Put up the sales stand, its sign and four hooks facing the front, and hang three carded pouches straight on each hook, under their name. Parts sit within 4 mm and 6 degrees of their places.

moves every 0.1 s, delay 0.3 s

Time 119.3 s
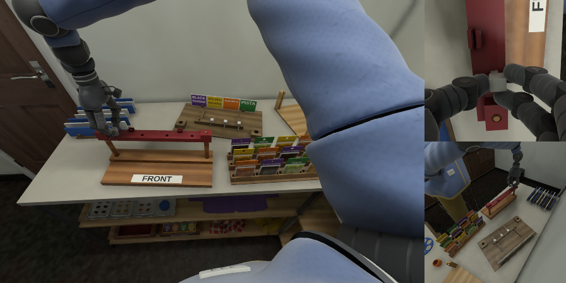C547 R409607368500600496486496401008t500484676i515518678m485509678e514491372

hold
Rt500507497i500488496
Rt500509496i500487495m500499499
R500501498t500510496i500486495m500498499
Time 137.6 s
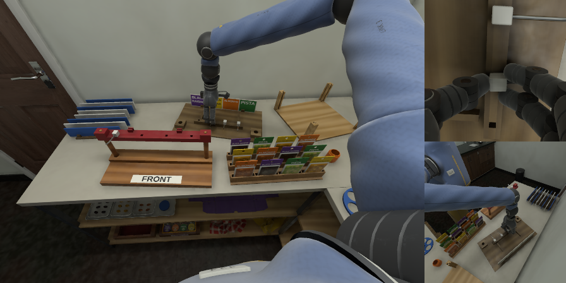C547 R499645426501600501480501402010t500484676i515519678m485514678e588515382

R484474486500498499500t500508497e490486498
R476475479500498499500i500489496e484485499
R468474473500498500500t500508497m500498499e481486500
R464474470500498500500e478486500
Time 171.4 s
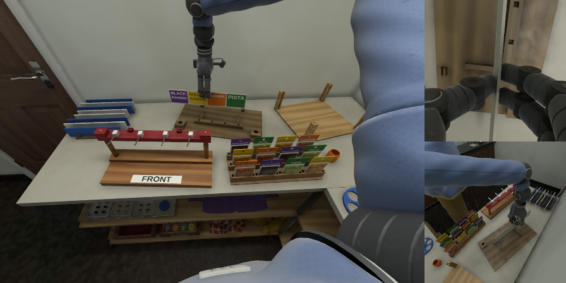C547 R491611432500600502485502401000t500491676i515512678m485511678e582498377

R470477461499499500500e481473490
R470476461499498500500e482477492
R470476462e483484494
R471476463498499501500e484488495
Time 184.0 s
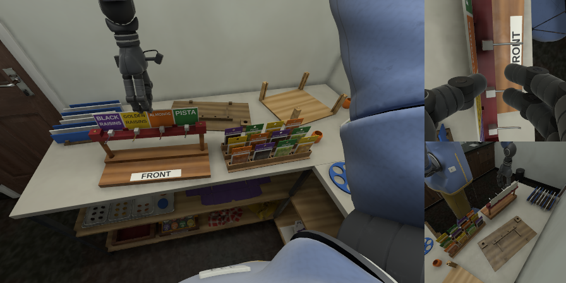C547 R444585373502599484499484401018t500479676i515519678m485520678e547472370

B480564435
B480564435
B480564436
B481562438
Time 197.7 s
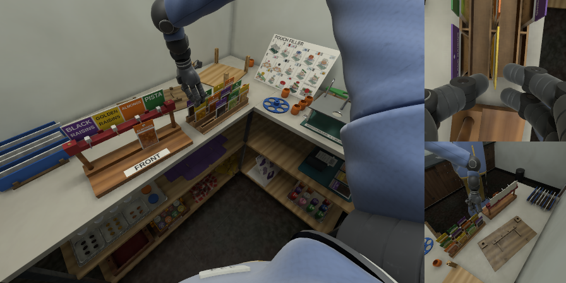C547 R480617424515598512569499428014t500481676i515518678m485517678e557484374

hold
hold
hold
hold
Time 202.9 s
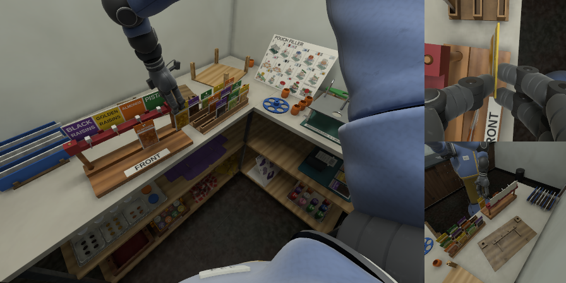C547 R461603391515598514567500426000t500489676i515509678m485509678e546475369

R466503460e464503495
R465505463499501500500e464506496
R463505465e462508494
R461504467499501500500e460508493
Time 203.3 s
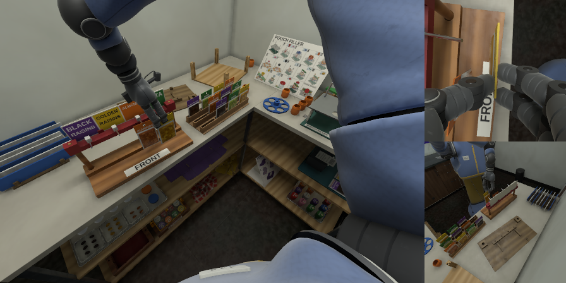C547 R447604373516598513566499424000t500489676i515509678m485509678e530470364

R460503470e460509492
R462503478500501500500e464509492
R466502488e470509492
R473501498500501501500e478508495
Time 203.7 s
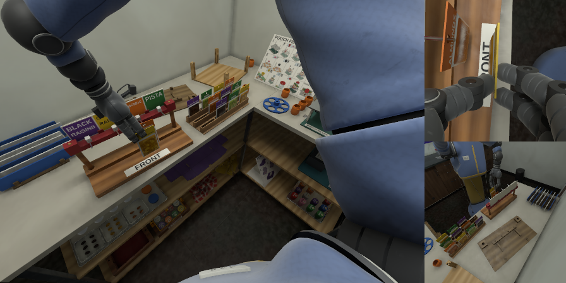C547 R431606358517598512564498424000t500489676i515509678m485509678e513472360

R481500505e486507498
R489499507e492505499
Re497503500
hold
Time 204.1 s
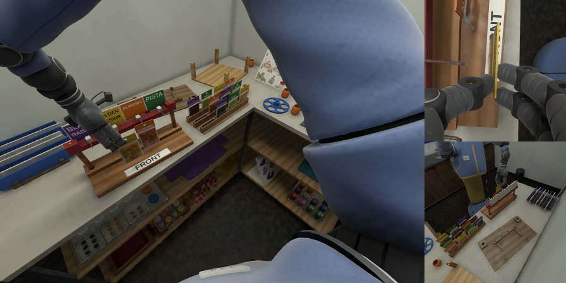C547 R416608353517598512563498423000t500489676i515509678m485509678e499475357

hold
hold
hold
R498500501499501499500
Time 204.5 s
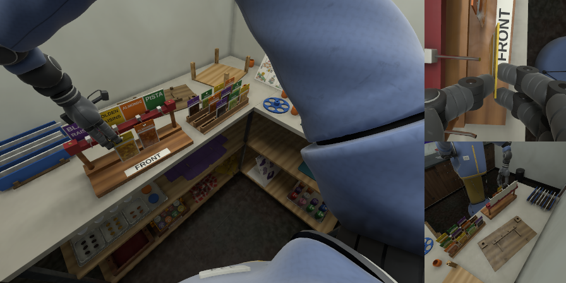C547 R413608355517598511563498423000t500489676i515509678m485509678e497476356

R496500503498502498500
R495500504498502497500
R495500503499501497500
R495500503
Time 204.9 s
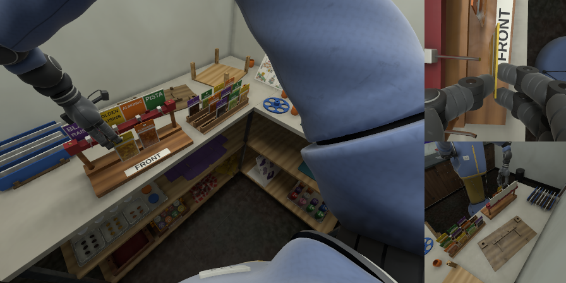C547 R413608355517598511563498422000t500489676i515509678m485509678e497476356

R496499504500500499500
R497499504
R497500503
R496501503
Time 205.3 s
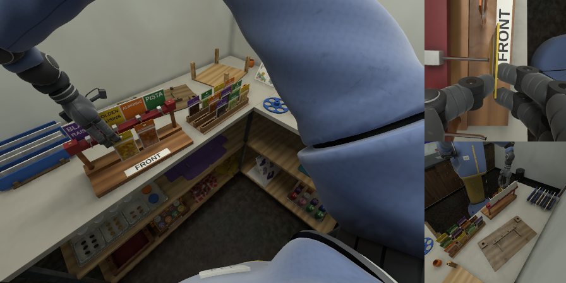C547 R411608357521598508561494421000t500489676i515509678m485509678e493478355

R496501502
hold
hold
R500498499
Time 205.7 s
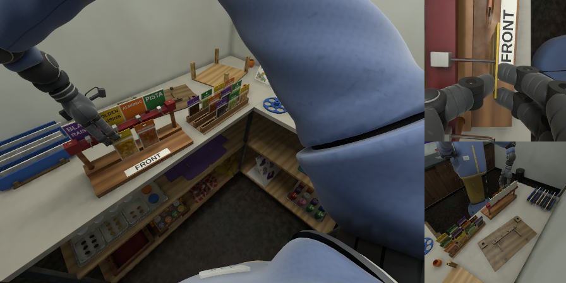C547 R410609359521597508561493421000t500489676i515509678m485509678e491479355

hold
hold
hold
Rt500504498i500497499m500497499
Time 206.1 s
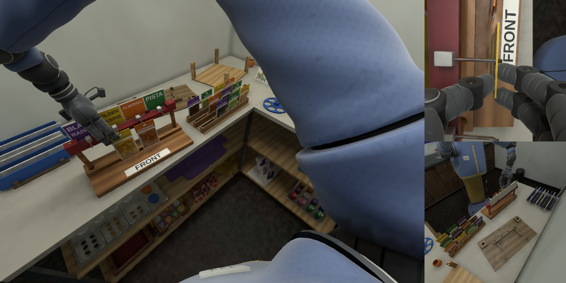C547 R409609360521597508561493421000t500489676i515509678m485509678e491479355

Rt500499500i500499500m500499500
Rt500498500i500502500m500502500
Rt500497500i500503500m500503500
Rt500497500i500504500m500504500
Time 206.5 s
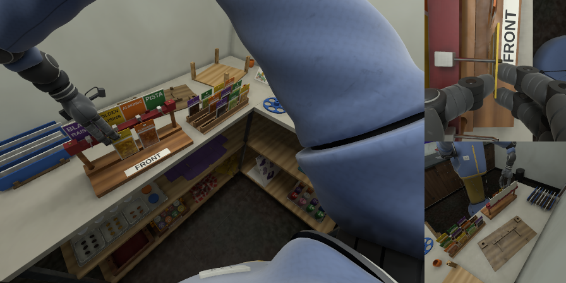C547 R409609360521597508561493421000t500489676i515510678m485510678e491479355

Rt500495500i500506500m500506500
Rt500495500
Ri500504500m500504500
hold
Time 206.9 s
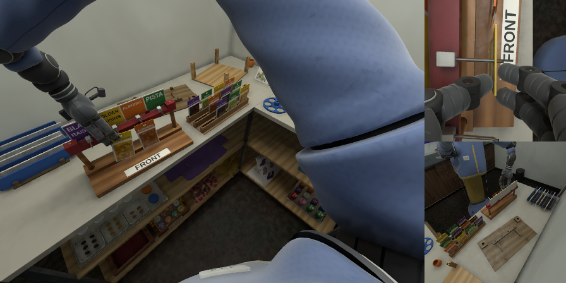C547 R409609360521597508561493421005t500485677i515513678m485513678e491479355

hold
R500494498
R500485498
R502478501e505484492
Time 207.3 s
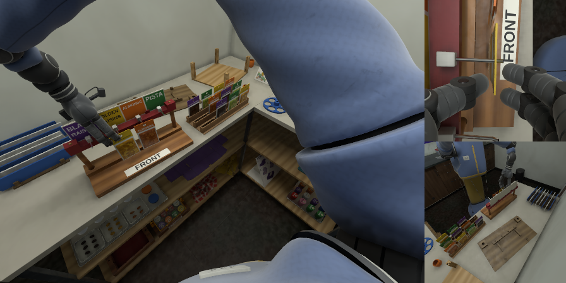C547 R409609360521597508561493421014t500481676i515517678m485517678e491479355

R508476506e508475486
R517478513500499501500e517475490
R527483521500498501500e527483501
R535487528500498501500e535489509
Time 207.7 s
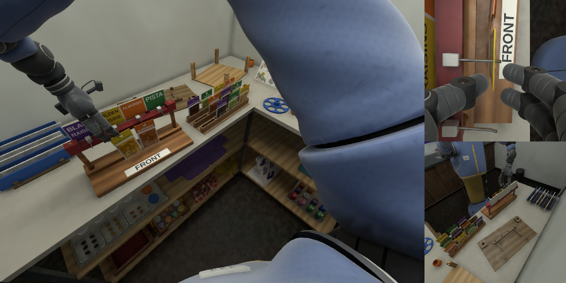C547 R410603360521597508561494421014t500481676i515517678m485517678e493475353

R540491531
R542493532501499501500
R542494532e540500516
R541495532501499500500e538503516
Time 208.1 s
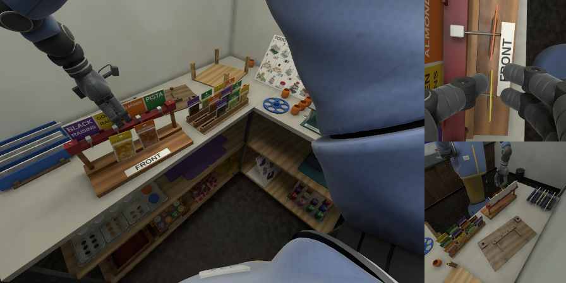C547 R423596371519598509563495423014t500481676i515517678m485517678e504465352

R539498533501498500500e535503512
R538500535e532503510
R536502536501499500500e529504509
R534504538501499500500e526506509
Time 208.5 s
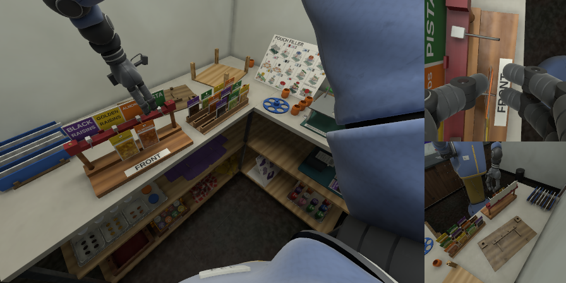C547 R441594385518598510565496424014t500481676i515518678m485517678e523464358

R531507540501498500500e522509510
R527510542e517512511
R524513543501499500500e514517514
R520517544501499501500e512524518
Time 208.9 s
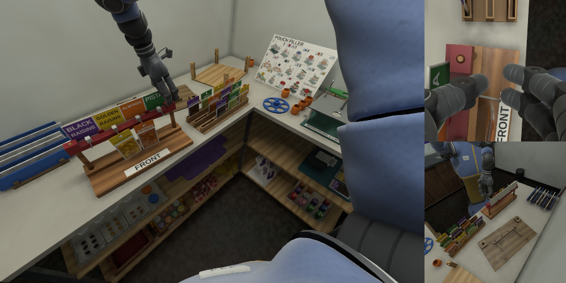C547 R458596402517598511566497425014t500481676i515518678m485517678e537465361

R515521544502498501500e512534524
R510525539e509539525
R506527530502499501500
R502525518
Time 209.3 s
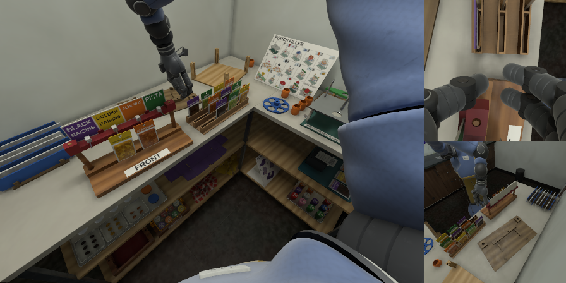C547 R468603422516598511568498426014t500481676i515518678m485517678e544472367

R499520507501499500500
R499513500501499500500
R499506498
hold
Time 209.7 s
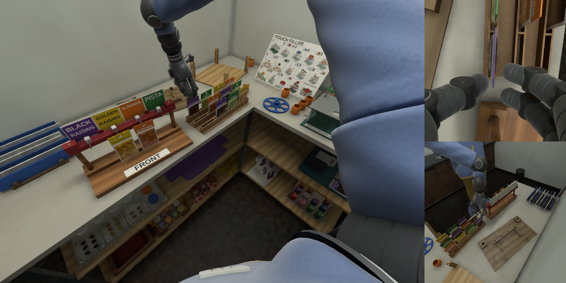C547 R471615434514598512569499428014t500481676i515518678m485517678e546485374

hold
hold
hold
hold
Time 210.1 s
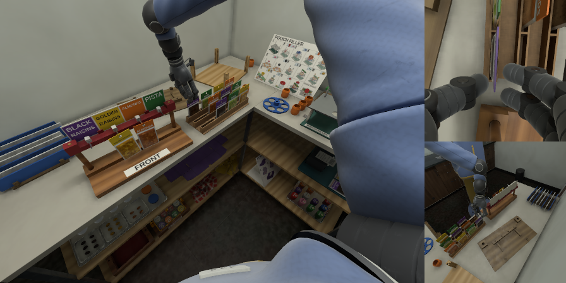C547 R471618434514598513569500428014t500481676i515518678m485517678e546487376

hold
hold
hold
hold
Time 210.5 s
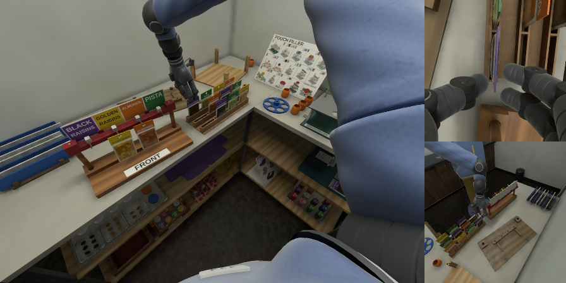C547 R471618434514598513569500428014t500481676i515518678m485517678e546487376

hold
hold
R499504499
R500509499e503516508
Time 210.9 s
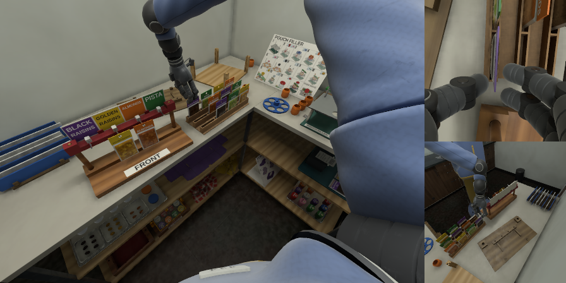C547 R471618434514598513569500428014t500481676i515518678m485517678e546487376

R500510499e505520510
R500509499e505517508
Re502511505
R499500498501499500500
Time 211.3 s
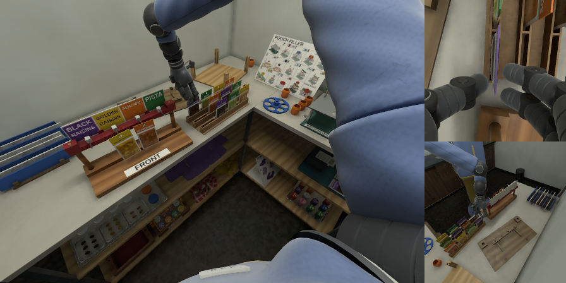C547 R471621434514598513569500428014t500481676i515518678m485517678e547490377

hold
R499499498500500500500
hold
hold
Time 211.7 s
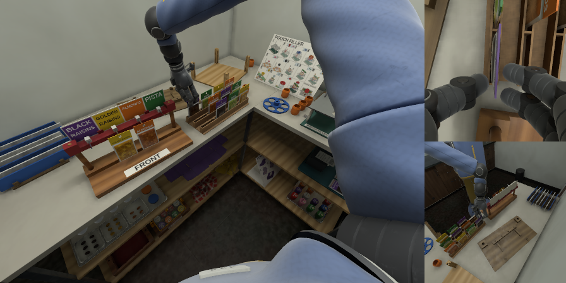C547 R471623434514598514570500429014t500481676i515518678m485517678e548494379

hold
hold
hold
hold
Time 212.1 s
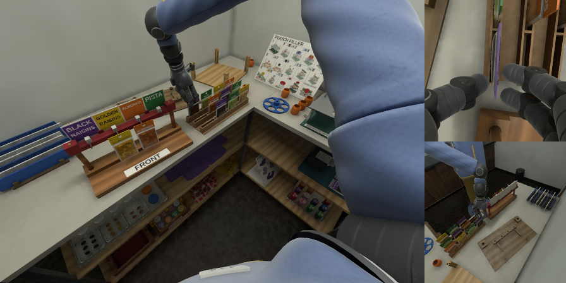C547 R471623434514598514570500428014t500481676i515518678m485517678e548494379

hold
hold
hold
Rt500503500i500496500m500497500
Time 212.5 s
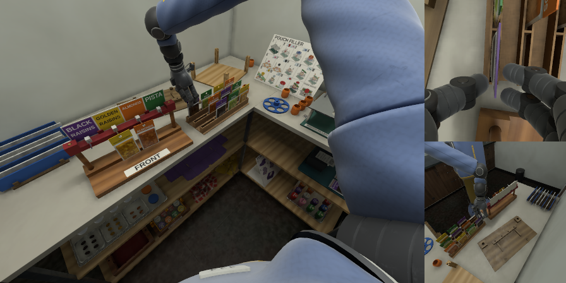C547 R471623434514598514570500428014t500481676i515518678m485517678e548494379

Rt500505500i500495500m500495500
Ri500495500
Rt500505500i500494500m500495500
Rt500505500i500495500m500495500
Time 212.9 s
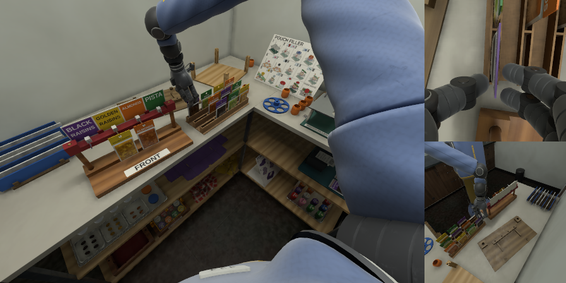C547 R471623434514598514570500428011t500482676i515516678m485516678e548494379

Rt500505500i500494500m500495500
R500497499t500501500i500499500m500499500
R500490499t500503498i500497498m500498498
R499481499t500506496i500495497m500496497
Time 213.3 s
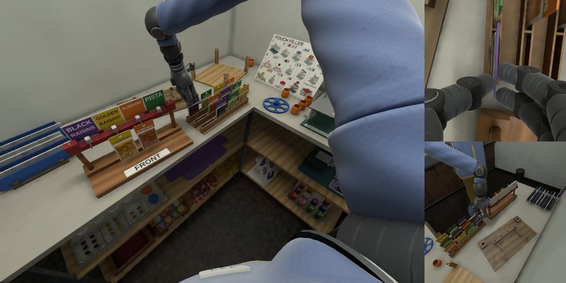C547 R471623434514598514570500428000t500488677i515510679m485511678e548494379

R499474498t500508496i500493497m500494497
R499472497
R497473489
R495474479500501499500
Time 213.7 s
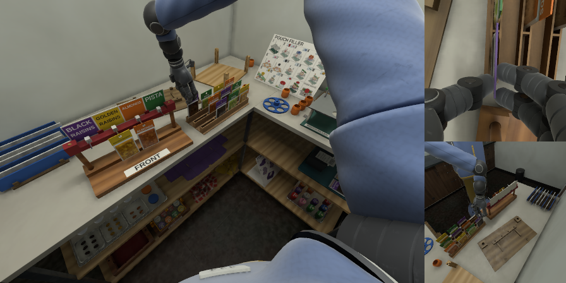C547 R471618434514598514570500428000t500489676i515509678m485510677e549492378

R493476466500502499500e500484491
R491480455e501484491
R489484449500501500500e500488493
R488488448e497489494
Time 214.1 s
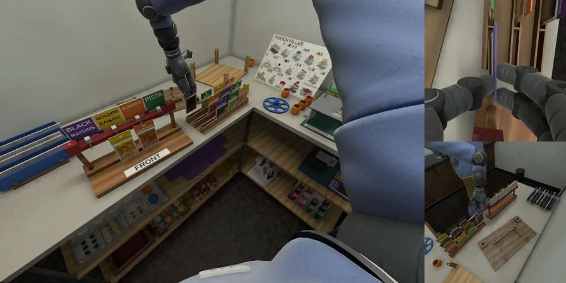C547 R469607428514598514569500428000t500489676i515509678m485510677e550485375

R486492448499501499500e488480487
R484494448e482479486
R481495449499502500500e483488491
R478497450499502500500
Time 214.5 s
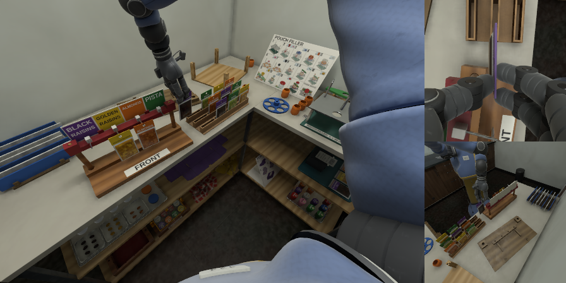C547 R464601406514598514568501427000t500489676i515509678m485510677e551478371

R476500451
R472502453
R469503454499501500500e468502497
R467503456e465502495
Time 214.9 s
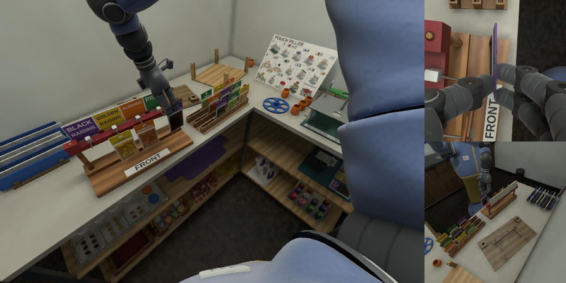C547 R456599385515598514567500426000t500489676i515509678m485510677e543471366

R465503458499501500500e463504495
R463504460e460506494
R461505462499501500500e457499486
R461506463e454492477
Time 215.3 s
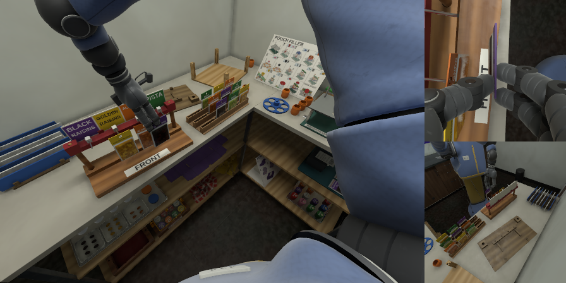C547 R442601366516598513566500425000t500489676i515509678m485510677e529470364

R459505464500501500500e455497479
R457505467e457507485
R457507472e458512487
R456507475499501501500e459513486
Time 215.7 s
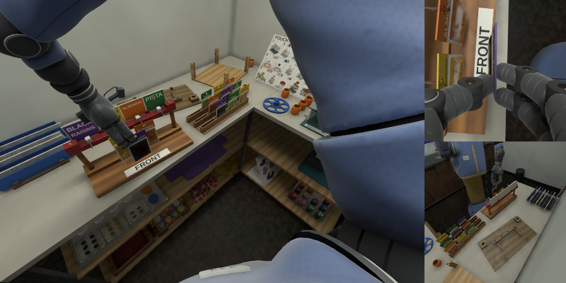C547 R425604350516598512565499424000t500489676i515509678m485510677e509469356

R459505481
R464503489
R474502499
R483501506500501500500
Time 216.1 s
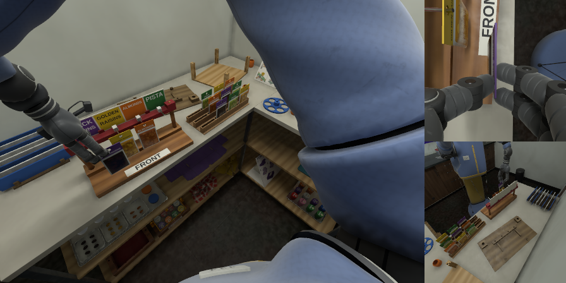C547 R406607338517598511564498423000t500489676i515509678m485510677e490472349

R492499506
hold
R500498500
R500498499501500501500
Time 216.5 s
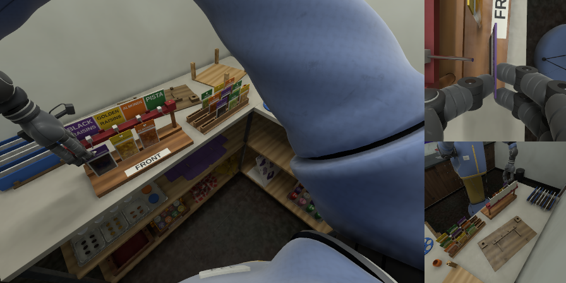C547 R396608339517598511563498422000t500489676i515509678m485510677e480476345

hold
hold
hold
hold
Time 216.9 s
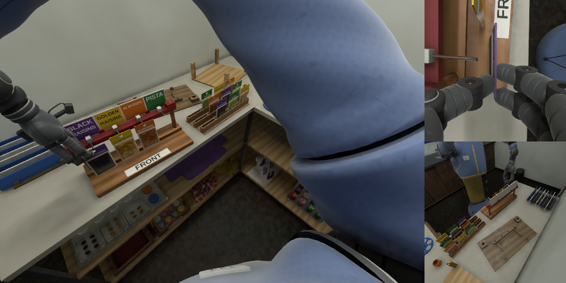C547 R396608339516598512563499422000t500489676i515509678m485510677e480476345

R501499499
R502499499
hold
hold
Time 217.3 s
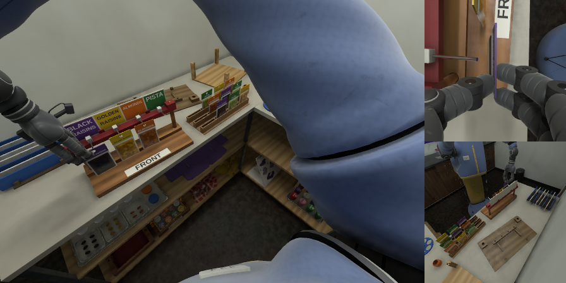C547 R396608339516598512563499422000t500489676i515509678m485510677e480476345

hold
R498500501499501499500
R497500502499502498500
R496500503500502498500
R496499503500502498500
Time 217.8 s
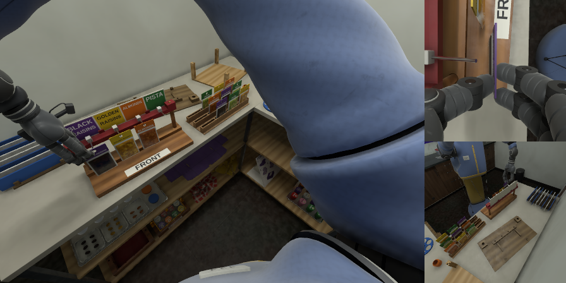C547 R396608339516598512563499422000t500489676i515509678m485510677e480476345

R496500503499502497500
R496500504499502498500
R496500504500501499500
R496499504
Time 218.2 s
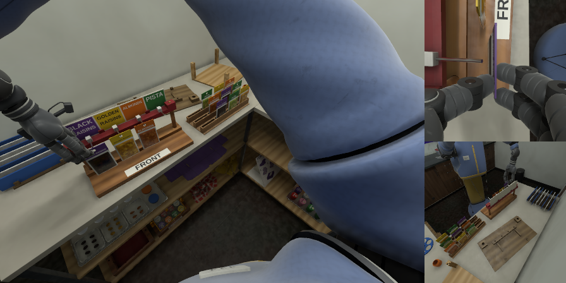C547 R395608341519598510560496420000t500489676i515509678m485510677e477477344

R497499503
R497500503
R497500502
R498500501i500494497m500496499
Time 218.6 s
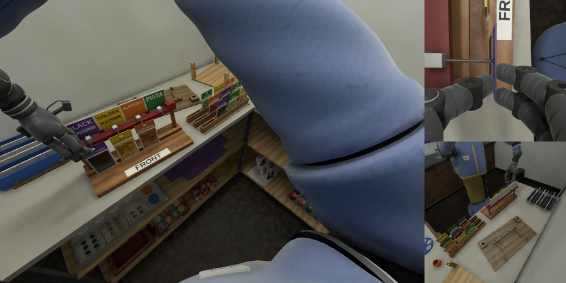C547 R393609343522597509559494419000t500489676i515509678m485510677e474479343

R499500500
hold
hold
Rt500505498i500496498
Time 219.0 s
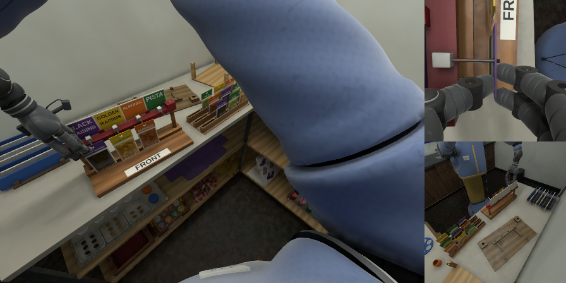C547 R391609345522597509559494419000t500489676i515509678m485510677e473479342

Rt500502499i500499499m500499499
Rt500499500i500501500m500501500
Rt500498500i500502500m500502500
Rt500497500i500503500m500504500
